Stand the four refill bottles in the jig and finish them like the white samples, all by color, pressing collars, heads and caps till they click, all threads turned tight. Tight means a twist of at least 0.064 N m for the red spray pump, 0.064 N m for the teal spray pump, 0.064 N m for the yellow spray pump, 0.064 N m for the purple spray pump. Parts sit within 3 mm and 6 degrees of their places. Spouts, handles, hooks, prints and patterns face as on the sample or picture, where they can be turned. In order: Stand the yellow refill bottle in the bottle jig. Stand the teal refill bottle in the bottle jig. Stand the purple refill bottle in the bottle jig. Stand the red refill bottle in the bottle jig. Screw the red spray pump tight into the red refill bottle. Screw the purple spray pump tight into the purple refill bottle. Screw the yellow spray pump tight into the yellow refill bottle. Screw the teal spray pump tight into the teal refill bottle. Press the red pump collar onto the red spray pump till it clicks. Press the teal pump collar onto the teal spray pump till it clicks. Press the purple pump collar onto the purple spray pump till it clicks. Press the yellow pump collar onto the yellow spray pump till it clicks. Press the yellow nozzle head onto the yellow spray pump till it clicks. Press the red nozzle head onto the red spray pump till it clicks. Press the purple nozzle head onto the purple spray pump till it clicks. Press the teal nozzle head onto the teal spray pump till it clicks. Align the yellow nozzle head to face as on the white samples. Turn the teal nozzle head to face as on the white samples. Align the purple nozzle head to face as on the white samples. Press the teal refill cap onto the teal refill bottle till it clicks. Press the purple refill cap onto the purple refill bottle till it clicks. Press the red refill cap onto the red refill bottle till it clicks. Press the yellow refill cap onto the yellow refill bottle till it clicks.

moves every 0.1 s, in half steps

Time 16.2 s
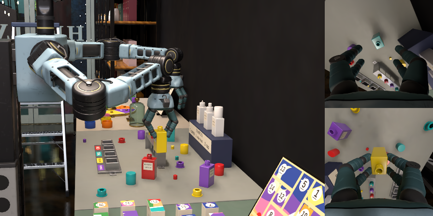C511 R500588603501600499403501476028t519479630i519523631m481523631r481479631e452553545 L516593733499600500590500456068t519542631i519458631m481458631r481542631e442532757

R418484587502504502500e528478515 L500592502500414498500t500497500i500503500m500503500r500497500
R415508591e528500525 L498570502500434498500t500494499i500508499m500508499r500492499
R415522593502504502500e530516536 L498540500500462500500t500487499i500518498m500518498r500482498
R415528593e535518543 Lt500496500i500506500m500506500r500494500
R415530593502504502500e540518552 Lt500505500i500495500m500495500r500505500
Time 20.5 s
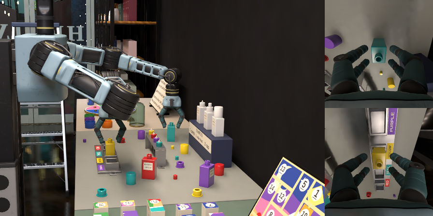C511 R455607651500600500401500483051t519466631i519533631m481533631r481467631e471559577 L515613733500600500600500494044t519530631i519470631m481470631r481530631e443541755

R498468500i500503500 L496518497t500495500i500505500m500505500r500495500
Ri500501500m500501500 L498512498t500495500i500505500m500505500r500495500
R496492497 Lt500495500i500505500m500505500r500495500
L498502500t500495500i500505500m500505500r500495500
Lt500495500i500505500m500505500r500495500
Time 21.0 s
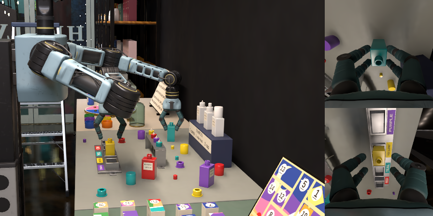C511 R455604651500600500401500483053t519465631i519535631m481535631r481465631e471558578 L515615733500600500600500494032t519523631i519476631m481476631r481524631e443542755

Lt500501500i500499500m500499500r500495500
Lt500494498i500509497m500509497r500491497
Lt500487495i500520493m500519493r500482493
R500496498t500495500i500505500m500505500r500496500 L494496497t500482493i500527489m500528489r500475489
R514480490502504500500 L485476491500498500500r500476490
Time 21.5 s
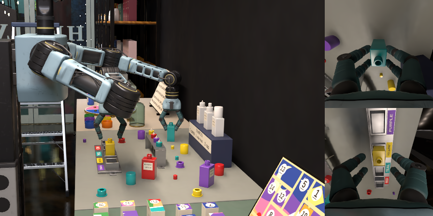C511 R455604651500600500401500484058t519463631i519537631m481537631r481463631e471558577 L514615733500600500600500494028t519521630i519477631m481477631r481521630e443542755

R532464477502510500500m500504500r500496500 L471456483500496500500
R561462456500518500500 L441448467500494500500t500484495m500526490
R584472440500522498500 L413454450500492500500
R600486430500524498500 L395466439500490500500
R604496427500524498500 L388476431500490502500
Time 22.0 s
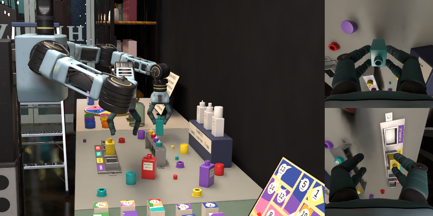C511 R471598640500600501400500498063t519460631i519539631m481539631r481461631e469553566 L499606724501600500600499500028t519521630i519477631m481477631r481521630e435538763

R607502425498526500500 L389484426500490502500e469488527
R607506425498526500500 L392488422500490502500
R607506425498526500500 L397490417500490502500
R607508425498524498500 L400490413499490504500
R606506427500524498500 L405488408497490504500
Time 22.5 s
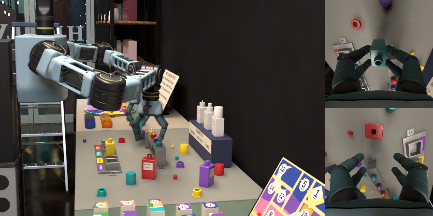C511 R495599624499600500401499517063t519460631i519539631m481539631r481461631e464549555 L476604707501600501600499507028t519521630i519477631m481477631r481521630e431537767

R607506425498524498500 L410488403498490502500
R606506427498526498500 L415490398498492502500
R606508427498526498500 L417492394500492502500
R606508427498526498500 L422492393500490502500
R606508427498524498500 L427494394500490502500e563510430
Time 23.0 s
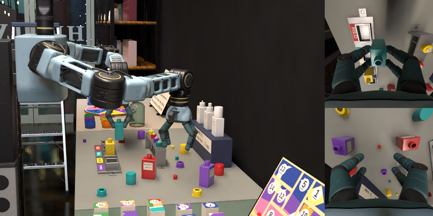C511 R519601608499600500407499536063t519460631i519539631m481539631r481461631e464547555 L459602684501600501599499515028t519521630i519477631m481477631r481521630e439540759

R606508429498524498500 L437500408498492502500
R604510431499524496500 L450506428498494502500
R585514442499520496500 L469506458
R567516457498516498500
R538512478498510498500
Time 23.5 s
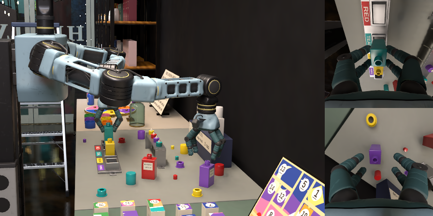C511 R539604594499600501413499550063t519460631i519539631m481539631r481461631e469546562 L451603672500600500598500518028t519521630i519477631m481477631r481521630e448542748

R516506493
hold
hold
L498498500
hold
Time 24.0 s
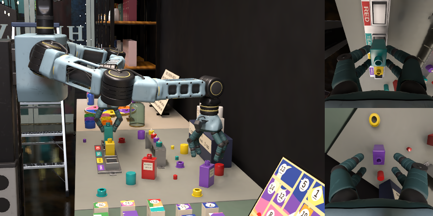C511 R540604594500600500414500551063t519460631i519539631m481539631r481461631e470546563 L451603672500600500598500518028t519521630i519477631m481477631r481521630e448542748

R497498504
R497498506 L500500502
hold
hold
hold
L497504504
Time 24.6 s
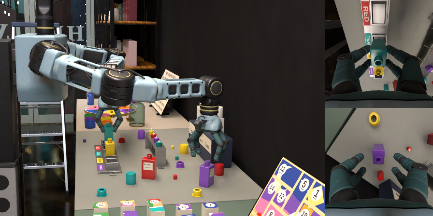C511 R540604594500600500414500551063t519460631i519539631m481539631r481461631e470546564 L451603672500600500598500518028t519521630i519477631m481477631r481521630e448542748

L495512505
L495526505
L495536503
L498540502
L498538502
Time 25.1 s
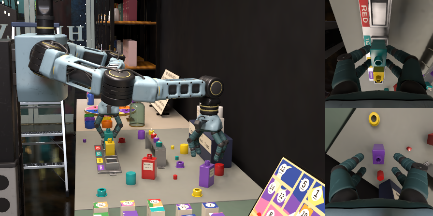C511 R540604594500600500414500551063t519460631i519539631m481539631r481461631e470546564 L451610673500600500598500518028t519521630i519477631m481477631r481521630e447545748

L498528502
L498520502
hold
hold
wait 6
R496508501t500505500i500495500m500495500r500505500 L495498503500502500500t500492498i500514496m500514496r500488496
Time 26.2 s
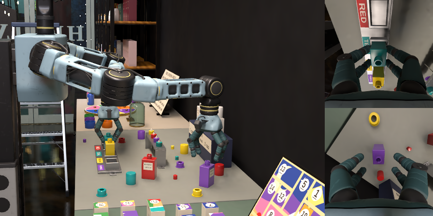C511 R540604594500600500414500551063t519460631i519539631m481539631r481461631e470546564 L451613673500600500598500518028t519521630i519477631m481477631r481521630e447547748

R498518502500502500500 L495496503500504500500t500499500i500500499m500501500r500501500
R498530502t500505500i500495500m500495500 L498488502t500502500i500498500m500498500r500502500
R500536502t500505500i500495500m500495500r500505500 L498476502t500504500i500496500m500496500r500504500
R498536502t500505500i500495500m500495500r500505500 L498464502t500511500i500490500m500490500r500510500
R498534502500502498500t500505500i500495500m500495500r500505500 L498458502t500512500i500489500m500489500r500511500
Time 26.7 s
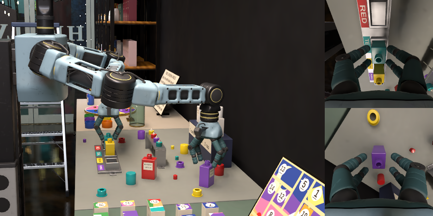C511 R541611594499600500414499552049t519468631i519533631m481533631r481467631e470549565 L451610673500600500599500516039t519527631i519472631m481473631r481527631e447545749

R498526502t500505500i500495500m500495500r500505500 L498462502t500508500i500493500m500492500
R498518502t500505500i500495500m500495500r500506500 L498470502
R498510502t500505500i500495500m500494500r500506500 L498482502m500499500
R496506501t500505500i500495500m500494500r500506500
Rt500505500i500495500m500494500r500506500
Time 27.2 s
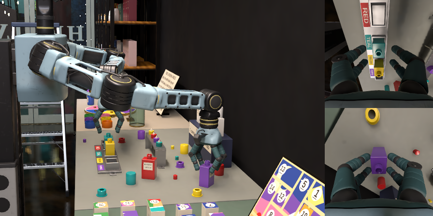C511 R541615594500600500415500552034t519475631i519526631m481525631r481475632e470550566 L451604673500600500599500516053t519534631i519465631m481465631r481535631e447543749

Rt500502500i500495500m500494500r500506500
Rt500499500i500498500m500499500r500501500
R498500502t500506498i500490497m500489496r500511496
Rt500513496i500481493m500480492r500521492
Rt500518493i500474489m500473488r500528488
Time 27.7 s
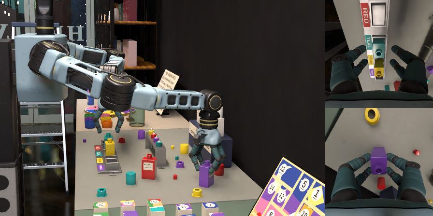C511 R541616594500600500415500552029t519478630i519523631m481522631r481478631e470550566 L451604673500600500599500516053t519534631i519465631m481465631r481535631e447543749

R498494502t500517494i500475490 L498496502
R495468503500494500500m500474489 L504480513
R491438506500488500500r500526489 L511464528
R476410520500482500500 L524456557
R459400537500476500500 L536462582
